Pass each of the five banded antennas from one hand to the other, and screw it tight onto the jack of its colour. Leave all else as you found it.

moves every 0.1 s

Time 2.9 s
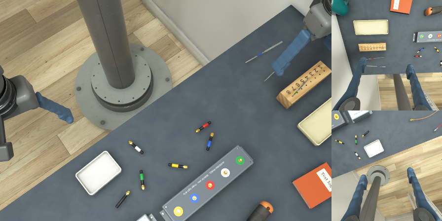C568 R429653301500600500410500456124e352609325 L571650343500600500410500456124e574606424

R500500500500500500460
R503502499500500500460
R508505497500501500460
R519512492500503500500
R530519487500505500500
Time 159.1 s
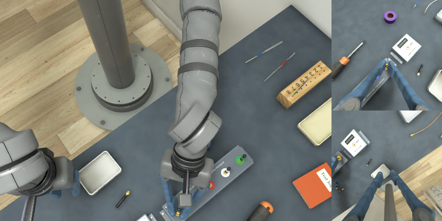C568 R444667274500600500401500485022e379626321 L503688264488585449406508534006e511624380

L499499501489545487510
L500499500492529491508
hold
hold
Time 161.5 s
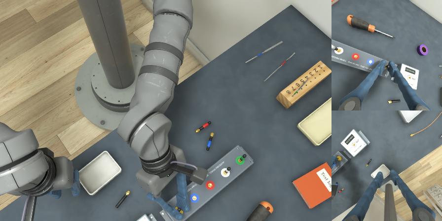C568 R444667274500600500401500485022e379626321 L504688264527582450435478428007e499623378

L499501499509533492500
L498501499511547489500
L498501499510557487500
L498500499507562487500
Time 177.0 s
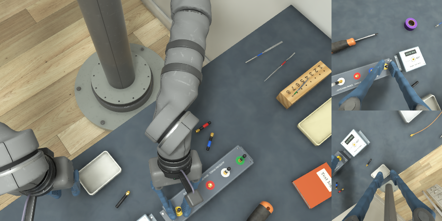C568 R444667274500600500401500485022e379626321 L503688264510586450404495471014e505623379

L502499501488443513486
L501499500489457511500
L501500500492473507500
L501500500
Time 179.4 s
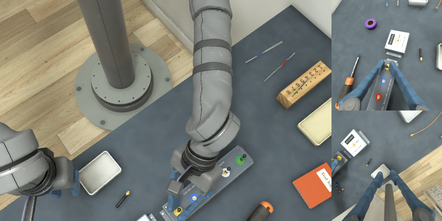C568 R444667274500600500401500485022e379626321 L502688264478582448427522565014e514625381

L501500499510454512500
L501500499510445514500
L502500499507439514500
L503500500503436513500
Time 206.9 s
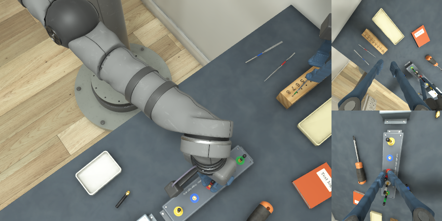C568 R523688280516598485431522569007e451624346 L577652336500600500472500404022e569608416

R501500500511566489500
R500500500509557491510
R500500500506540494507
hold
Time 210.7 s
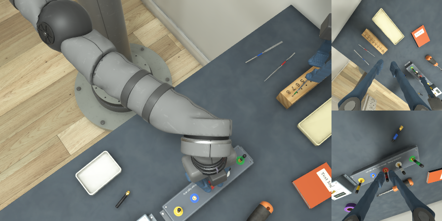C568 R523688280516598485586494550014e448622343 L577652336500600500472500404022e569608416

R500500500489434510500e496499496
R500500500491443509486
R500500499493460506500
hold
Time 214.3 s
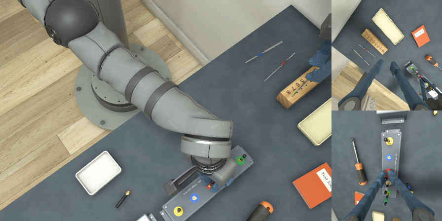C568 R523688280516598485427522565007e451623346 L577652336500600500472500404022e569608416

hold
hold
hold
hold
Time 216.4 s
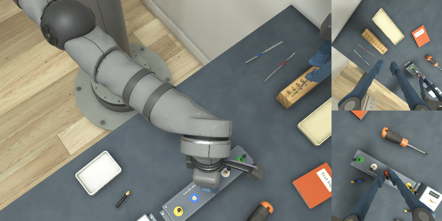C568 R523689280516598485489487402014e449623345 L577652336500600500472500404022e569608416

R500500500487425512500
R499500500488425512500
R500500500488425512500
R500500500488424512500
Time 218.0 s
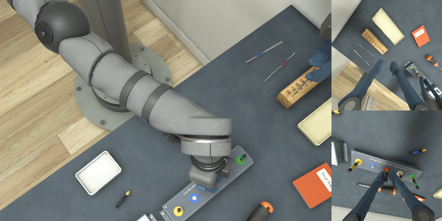C568 R523688280516597485541507591007e447622342 L577652336500600500472500404022e569608416

hold
R500500500500502500500
R500500500502515498500
R500500500505532495500
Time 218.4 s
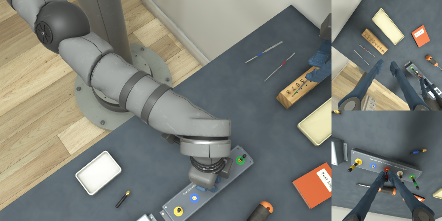C568 R523688280516598485542507591006e447622342 L577652336500600500472500404022e569608416

R500500500508550492500
R500500500510563490500
R500500500512570489500
R500500501512574489500
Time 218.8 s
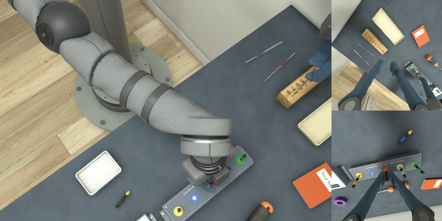C568 R523688280516597484586494551006e447623343 L577652336500600500472500404022e569608416

R500500501513575488500
R500500501513575488500
R501500500513575488500
R501500500513575488500e500499500
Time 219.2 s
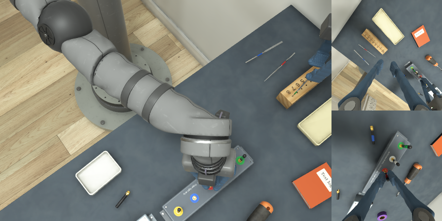C568 R523688280516598485594480473007e448623344 L577652336500600500472500404022e569608416

R501500500512576488500
R500500500512576488500
R500500500512576488500
R500500500512575488500
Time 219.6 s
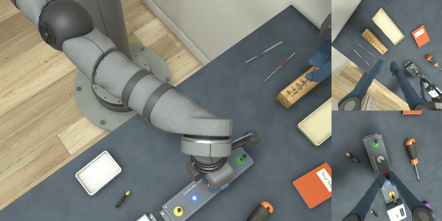C568 R523688280516598485542479412007e449623344 L577652336500600500472500404022e569608416

R500500500512575488500
R500500500512575488500
R500500500512576488500
R500500500513576488500
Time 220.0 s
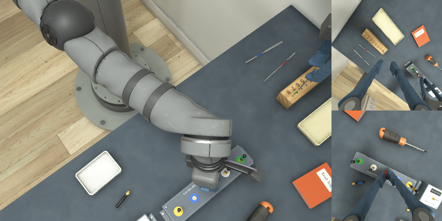C568 R523688280516598485463491407006e449624345 L577652336500600500472500404022e569608416

R500500501513576488500
R500500501513575488500
R500500501512575488500
R500500501512575488500
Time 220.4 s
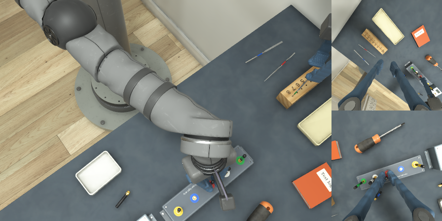C568 R523688280516598485408509463006e450624346 L577652336500600500472500404022e569608416

R500500501512576488500
R500500500513575488500e500500500
R501500500512569488500
R501500500510560490510
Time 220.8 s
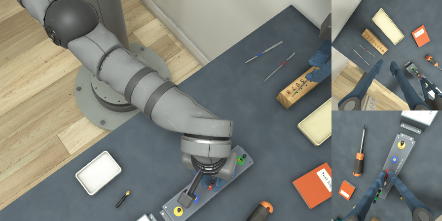C568 R523688280516598485407520532007e450624346 L577652336500600500472500404022e569608416

R501500500507541493507
hold
hold
R500500500500503499500
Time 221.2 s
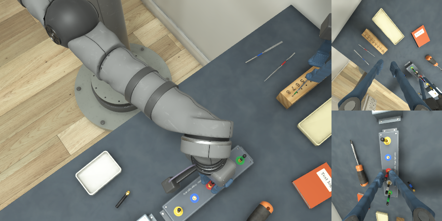C568 R523688280516598485432522570014e451623346 L577652336500600500472500404022e569608416

hold
hold
hold
hold
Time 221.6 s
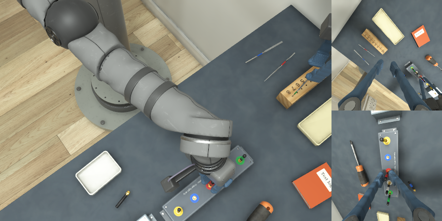C568 R523688280516597485433522571014e450624346 L577652336500600500472500404022e569608416

hold
hold
R500500500498485502500
R500500500495468505500
R500500500491449508500
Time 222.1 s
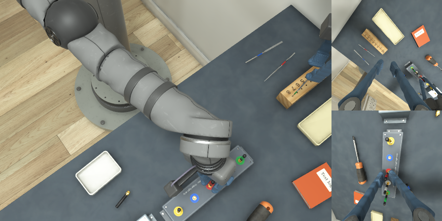C568 R523688280516598485421522557014e450624346 L577652336500600500472500404022e569608416

R500500500489437510500
R500500500488429511500
R500500500488426512500
R500499500488425512500
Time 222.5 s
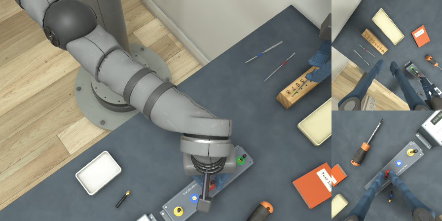C568 R523689280516597485401516496014e450625346 L577652336500600500472500404022e569608416

R500500500488425512500
R499500500488425512500
R500500500488425512500
R500500500487424512500
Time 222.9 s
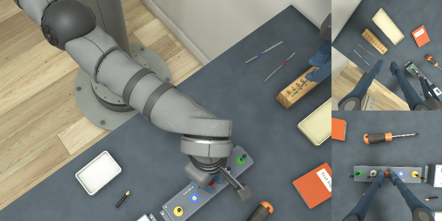C568 R523688280516598485442497419014e449624345 L577652336500600500472500404022e569608416

R500500500487424512500
R500500500487424512500
R500500500488425512500
R500500500488425512500
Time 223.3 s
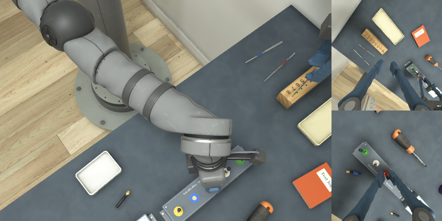C568 R523688280516597485519482404014e449624345 L577652336500600500472500404022e569608416

R500500500488425512500
R500500500488424512500
R500500499488424512500
R500500500488424512500
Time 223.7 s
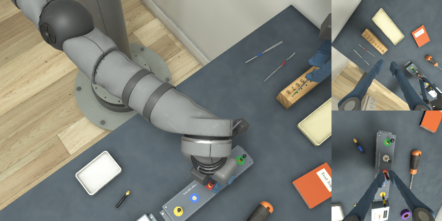C568 R523688280516598485584479450014e449623344 L577652336500600500472500404022e569608416

R500500500487425511500e495500495
R500500500488425511500
R500500500487425511500
R500500500488424512500
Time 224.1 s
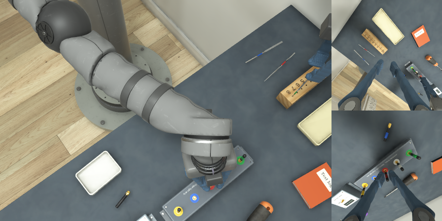C568 R523688280516597485595489529014e448622343 L577652336500600500472500404022e569608416

R500500500488425512500
R500500500489431511500
R501500500490440509486
R500500500493459506500
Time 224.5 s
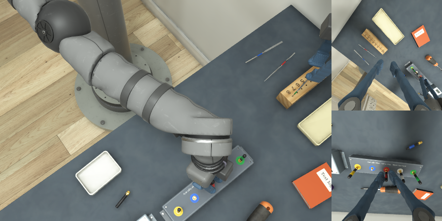C568 R523688280516598485553505585014e447622343 L577652336500600500472500404022e569608416

hold
R500500500
R500500500500499500500
R500500500503514498500
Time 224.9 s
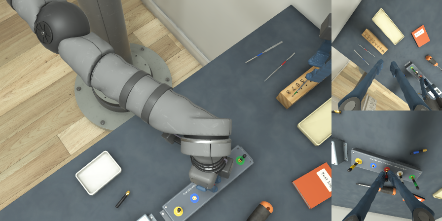C568 R523689280516597485541508591006e447622342 L577652336500600500472500404022e569608416

R500500500505531495500
R500500501508550492500
R500500501510563490500
R500500501512571489500
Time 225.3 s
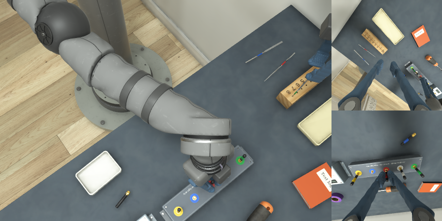C568 R523688280516597484581496559006e447623343 L577652336500600500472500404022e569608416

R500500501513574488500
R500500501513575488500
R500500501513575488500
R500500500513575488500
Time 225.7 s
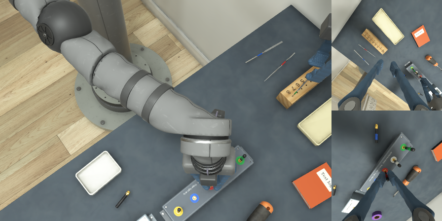C568 R523688280516598485597481482007e448623343 L577652336500600500472500404022e569608416

R501500500513575488500
R501500500512576488500
R501500500512576488500
R500500500512576488500
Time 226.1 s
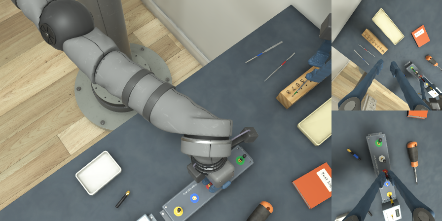C568 R523688280516598485551479416007e449623344 L577652336500600500472500404022e569608416

R500500500512575488500e499502499
R500500500512575488500
R500500500512575488500
R500500500513576488500
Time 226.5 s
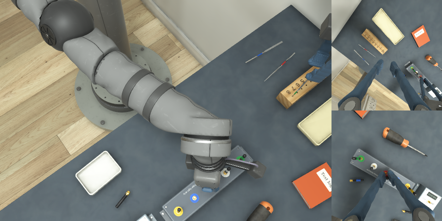C568 R523688280516597484473489404006e449623344 L577652336500600500472500404022e569608416

R500500500513576488500
R500500501513576488500
R500500501512575488500
R500500501512575488500
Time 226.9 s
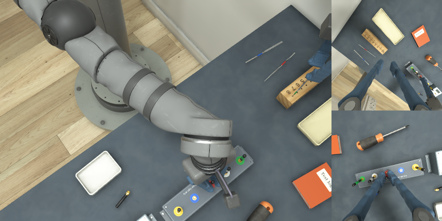C568 R523688280516598485412507454006e449624345 L577652336500600500472500404022e569608416

R500500501512575488500
R500500501513576488500
R500500500513575488500
R501500500512569489500
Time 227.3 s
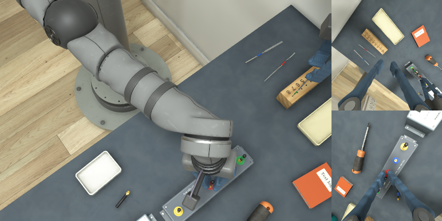C568 R523688280516598485408520532007e450624346 L577652336500600500472500404022e569608416

R501500500510560490510
R501500500506541493507
hold
hold
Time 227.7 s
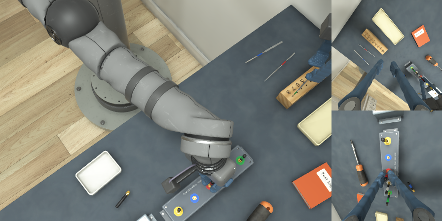C568 R523688280516598485432522570015e451623346 L577652336500600500472500404022e569608416

R500500500500503499500
hold
hold
hold
